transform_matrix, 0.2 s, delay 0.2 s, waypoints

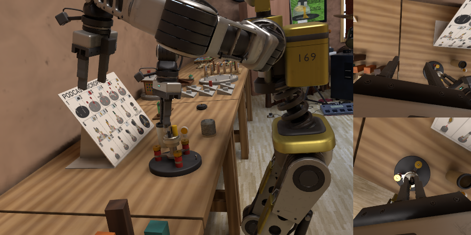R 349 111 973, 15 13 -98, 65 -76 0, 14. L 446 320 1147, 33 -5 -94, -14 -99 0, 67. Base. Camera 29 1023 1256, 28 -92 -28, -96 -26 -13
right matrix: 0.744 0.650 0.152 0.349 0.637 -0.760 0.130 0.111 0.200 0.000 -0.980 0.973; gripper: 0.014
left matrix: 0.932 -0.140 0.333 0.446 -0.131 -0.990 -0.049 0.320 0.337 0.002 -0.942 1.147; gripper: 0.067
base: 0.000 0.000 0.000

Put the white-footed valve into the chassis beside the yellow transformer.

right matrix: 0.744 0.650 0.153 0.349 0.637 -0.760 0.130 0.111 0.201 0.000 -0.980 0.965; gripper: 0.000
left matrix: 0.932 -0.140 0.333 0.446 -0.131 -0.990 -0.049 0.321 0.337 0.002 -0.942 1.147
